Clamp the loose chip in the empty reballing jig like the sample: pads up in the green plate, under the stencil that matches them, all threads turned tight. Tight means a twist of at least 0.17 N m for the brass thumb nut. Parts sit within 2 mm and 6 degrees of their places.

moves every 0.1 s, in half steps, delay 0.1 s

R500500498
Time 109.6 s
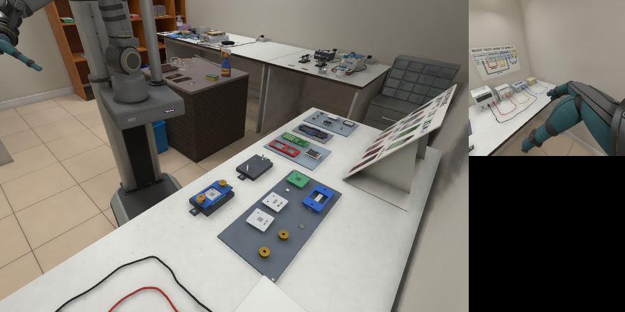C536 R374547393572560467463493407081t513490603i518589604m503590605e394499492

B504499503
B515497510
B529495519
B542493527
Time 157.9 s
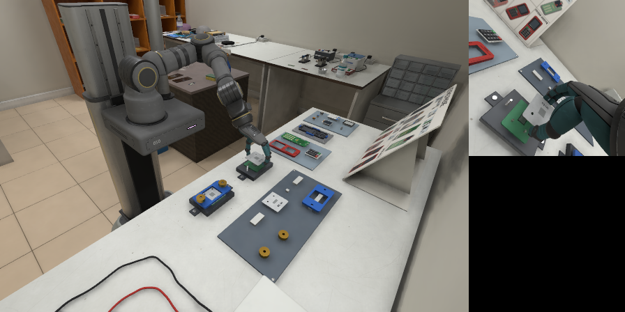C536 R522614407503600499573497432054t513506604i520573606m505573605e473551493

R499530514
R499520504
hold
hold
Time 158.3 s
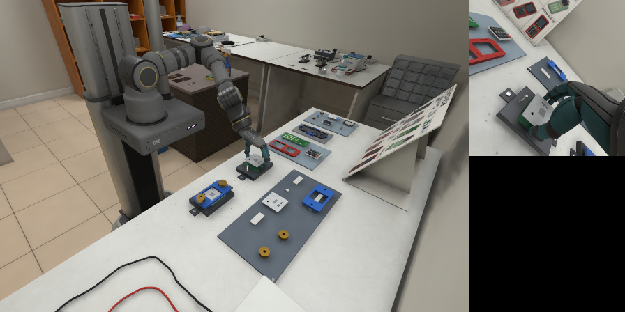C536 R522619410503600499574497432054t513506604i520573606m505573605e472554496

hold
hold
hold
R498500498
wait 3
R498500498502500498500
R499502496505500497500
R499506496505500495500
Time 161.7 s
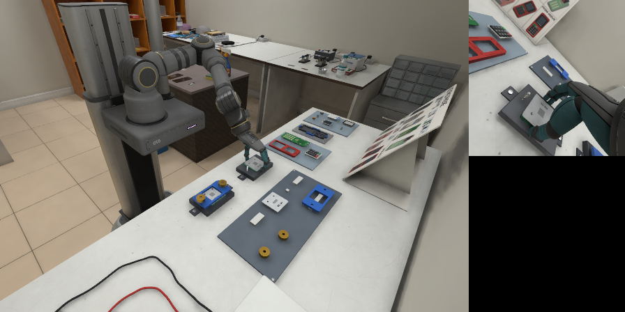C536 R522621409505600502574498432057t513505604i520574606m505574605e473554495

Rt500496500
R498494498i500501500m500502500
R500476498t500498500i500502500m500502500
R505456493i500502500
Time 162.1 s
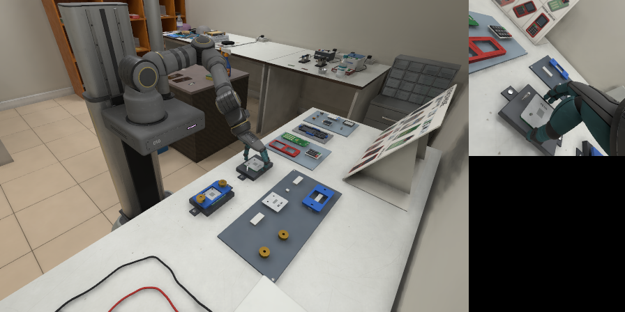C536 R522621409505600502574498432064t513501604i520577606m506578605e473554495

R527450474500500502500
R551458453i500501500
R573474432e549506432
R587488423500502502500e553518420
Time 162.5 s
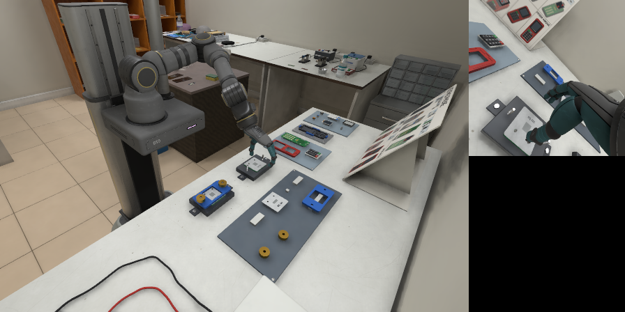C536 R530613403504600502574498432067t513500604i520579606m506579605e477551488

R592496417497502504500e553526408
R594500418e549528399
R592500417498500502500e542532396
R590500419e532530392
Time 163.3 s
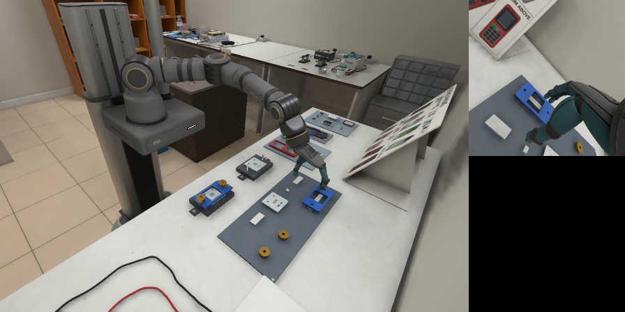C536 R559612378500600500573500432067t513500604i520579606m506579605e489560457

R534510468
R522512480
R512510490
hold
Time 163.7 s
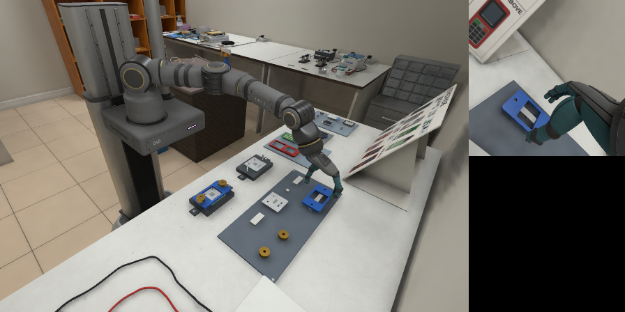C536 R565614372500600500573500432067t513500604i520579606m506579605e488563444

hold
hold
R502514500
R506528503
R506538503
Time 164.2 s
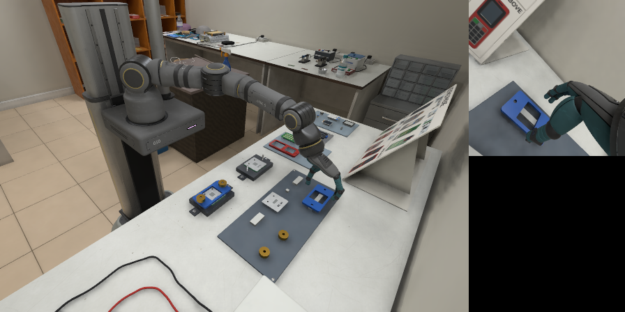C536 R566615372500600500573500432067t513500604i520579606m506579605e488564442

R504538501
R502530500
R500522500
R500512500
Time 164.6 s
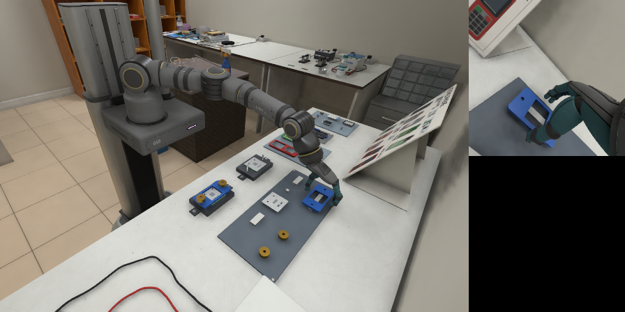C536 R567622373500600500573500432067t513500604i520579606m506579605e488567441

hold
hold
R498500500t500504500i500499499m500497500
Rt500509500i500493499m500491500
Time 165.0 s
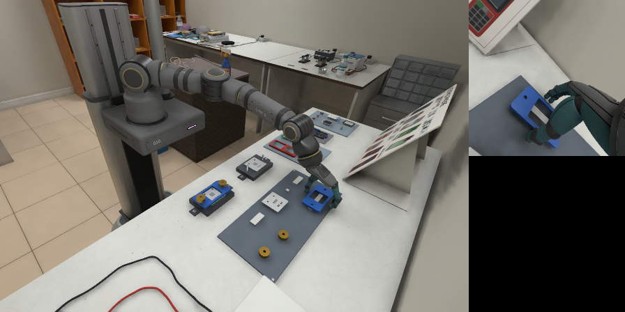C536 R567623373500600500573500432066t513500604i520579606m506579605e488568441

Rt500513500i500489500m500488500
Rt500503500i500498500m500499500
Rt500506500i500498500m500499500
Rt500510499i500497500m500497499
Rm500495499
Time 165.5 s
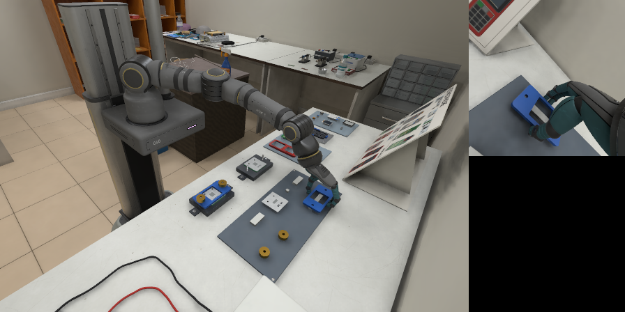C536 R567623373500600500573500432052t513508604i520572605m506572605e488568441

R500494498t501509499i500494500m500493499
R500486498
R498470500t501509500
R493456503
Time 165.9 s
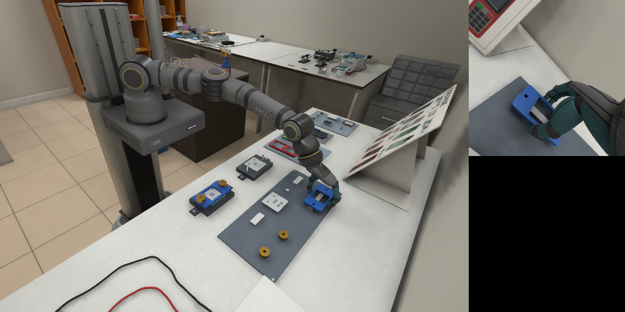C536 R567622373500600500573500432050t513509604i520571605m506571605e488567441

R476446518e507474552
R455448534e507466585
R429464556e501462618
R409482573e490460630
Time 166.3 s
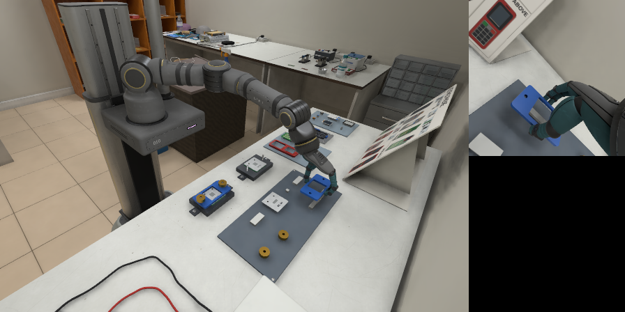C536 R560613378501600500573499432050t513508605i520571605m506571605e489561454

R398496581500500502500e478466632
R395500582e467468622
R396500580e459470610
R398500579e453472601
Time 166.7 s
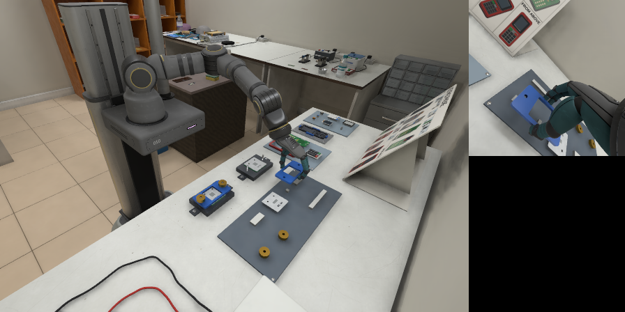C536 R545612391501600500573499432050t513508605i520571605m506571605e486556471

R405500574e448476592
R417500566e449478578
R429502554e457488559
R443504542
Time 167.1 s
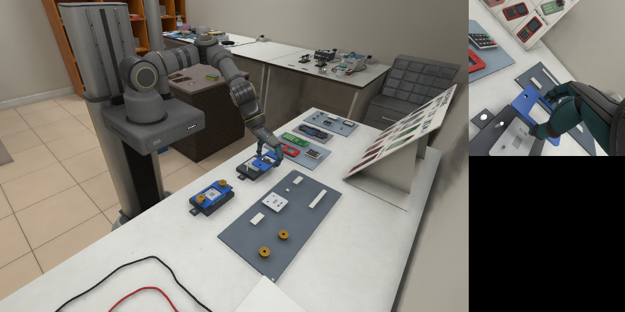C536 R530612404501600500573499432050t513508605i520571605m506571605e477552488

R460510529
R474514518
R486512508
hold
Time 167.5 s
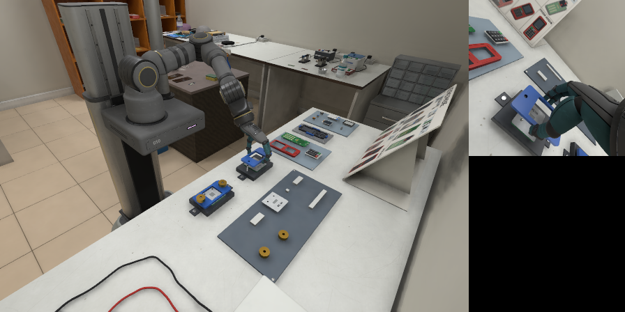C536 R523614409500600500573500432050t513508605i520571605m506571605e472551495

R498502498
hold
hold
hold
R498502500502498498500
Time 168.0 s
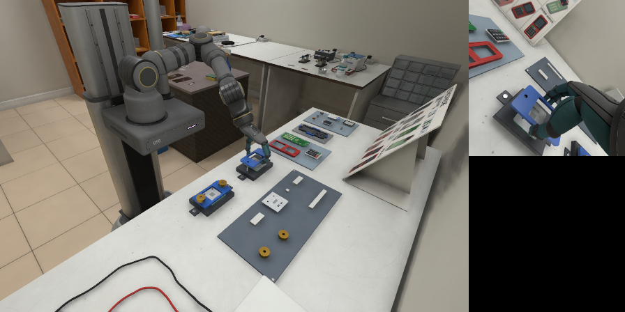C536 R523615409500600500573500432050t513508605i520571605m506571605e472551495

R498504500505498497500
R498508498507498497500
R498510498505500497500
R498512498
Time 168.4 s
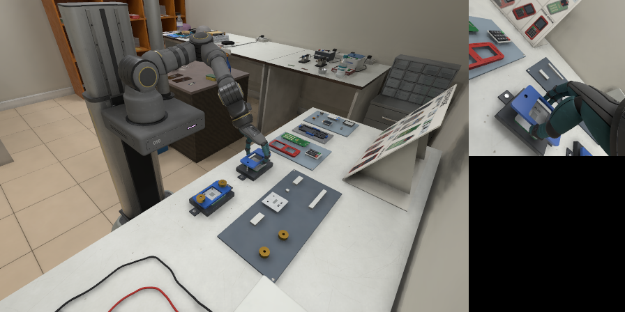C536 R522616410501600502574500433050t513508605i520571605m506571605e472551494

R498512498
R498514498
R500514498
R500514498
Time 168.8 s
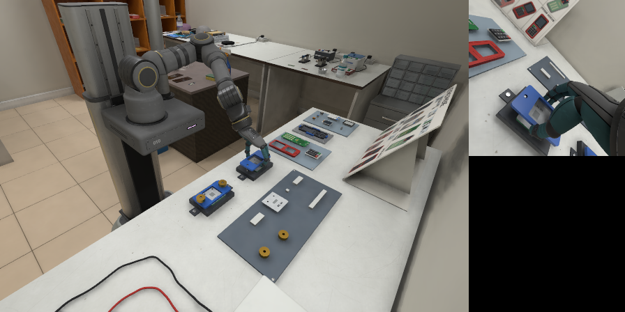C536 R522618409502600503574500432050t513508605i520571605m506571605e473551494

R500512498
R498512498
R498510500
R498508500
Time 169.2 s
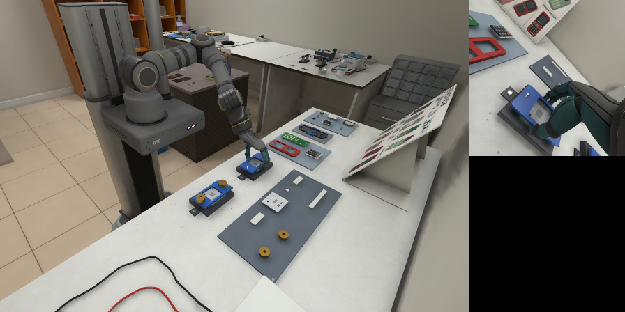C536 R522620409502600503574500432050t513508605i520571605m506571605e473552494

R498506498
R498506498
R500500498
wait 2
R498500498
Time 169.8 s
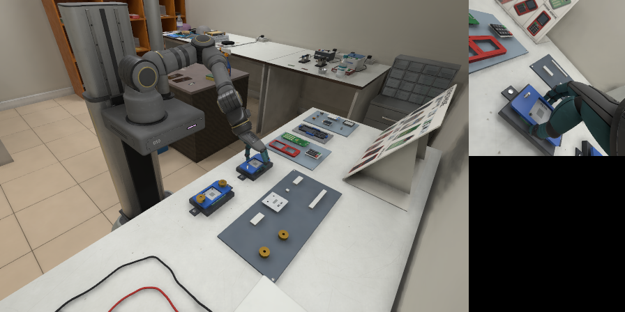C536 R523621409502600503574500432050t513508605i520571605m506571605e473553494

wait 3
Ri499496500m500496500
Rt500503500i500499500m500499500
Rt500499500i500501500m500501500
Rt500498500i500501500m500501500
Rt500498500i500502500m500502500
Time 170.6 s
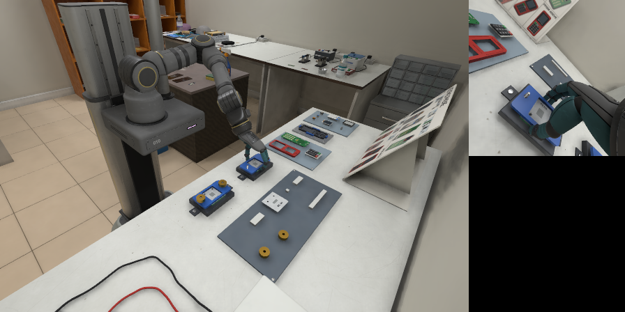C536 R522621409502600503574500432053t513507605i520572605m506572605e473553494

Rt500498500i500503500m500502500
Rt500495500i500505500m500505500
hold
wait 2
R498494498t500502500i500497500m499497500
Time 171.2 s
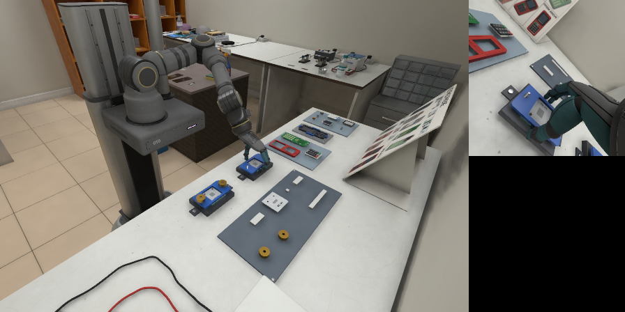C536 R522621409502600503574500432063t513502605i520577605m506577605e473553494

R498476498t500508500i500491500m499491500
R500456490t500511500i500488500m500488500
R499452461500504500500t500501500i500499500m500499500
R500460425500506502500t500505500i500498500m500498500
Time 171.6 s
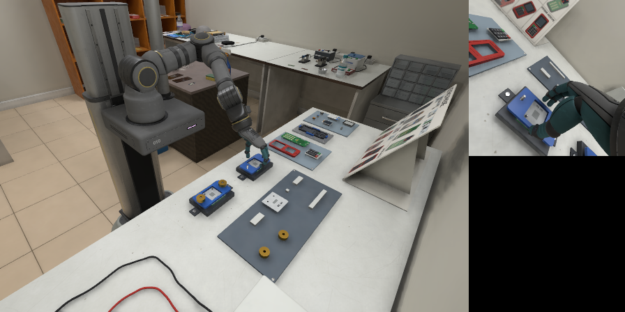C536 R522616408502600503573500432046t513509605i520568605m505568605e473550493

R499476394500508502500t500501500i500497500m500498500
R498488378498508502500t500503500m500495500e555512409
R497496371498510500500t499500500i500499500m500499500e550516404
R498498369498510500500t500507499i499497499m500497499e544516396
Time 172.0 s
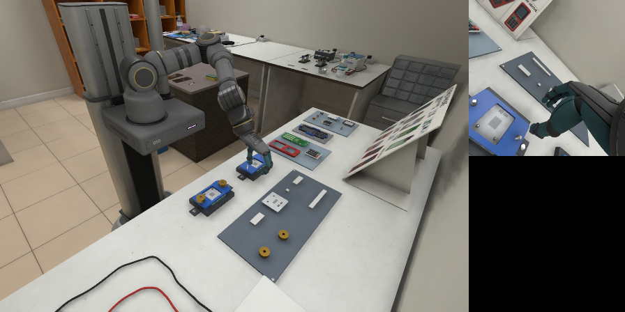C536 R522613391501600502570501429043t513511605i520566605m505566605e480549482

R498500369498510500500t500501500i500499500m500499500e536518393
R498500369498510500500t500503500i500498500m500498500e528520391
R497500371498510500500t499500500i500500501m500500501e519520388
R497500371498510500500t500501500e509518384
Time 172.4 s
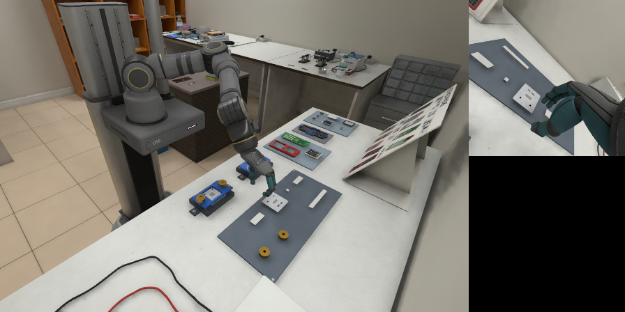C536 R522612368501600502566501425038t513514605i520564605m505564605e487552463

R497500371498508500500i500501500e499520386
R498500376498508500500e491522384
R497500386498508500500e483522395
R498500398498508500500e477522404
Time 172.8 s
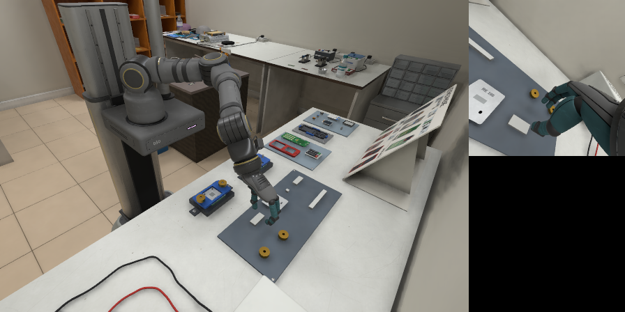C536 R521613346500600501562501421038t513514605i520565605m505565606e487556442

R499504414498506500500e474520418
R500508431498504500500e475524434
R500514453e480516454
R501518474e488518475
